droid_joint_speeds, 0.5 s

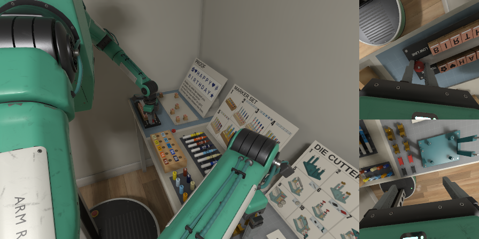R joints -4 60 -6 122 60 -98 31, 405 -424 267, 0 0 -100, 0 -100 0, 110. L joints 29 59 -80 105 46 -60 -158, 364 331 32, -2 0 -100, 55 83 -1, 24. Torso joints 880. Base. Camera 187 -626 740, 28 76 -59, 94 -34 1

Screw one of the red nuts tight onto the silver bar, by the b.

[0.00, 0.00, 0.00, 0.00, 0.00, 0.00, 0.00, 0.00, -0.18, -0.02, 0.22, 0.00, -0.04, -0.07, 1.07, 0.68, 0.000, 0.000, 0.000, 0.000]
